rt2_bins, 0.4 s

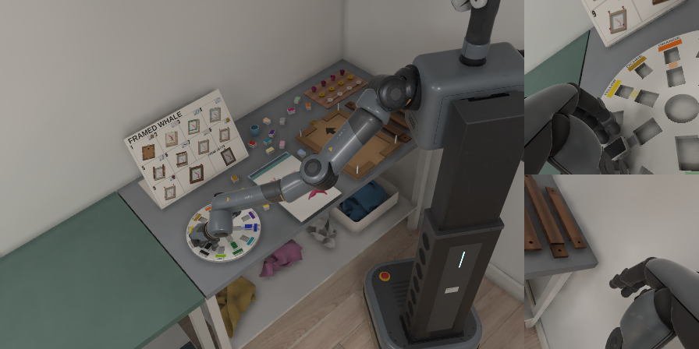R 291 -172 940, 1 1 -100, 92 -39 1, 96, tips 17 -13 122, 29 106 123, 6 107 125, -18 107 121. L 31 818 831, 0 -1 -100, -61 -79 1, 31, tips 17 -23 124, 26 -71 125, 6 -70 125, -13 -41 60. Base. Camera -1047 619 2252, 69 -1 -72, -12 -99 -10

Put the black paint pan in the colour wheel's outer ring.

0 128 128 128 128 128 128 0 128 128 128 128 128 128 128 128 128 128 128 128 129 128 141 128 128 128 170 128 125 128 128 131 128 128 129 128 128 128 131 128 128 128
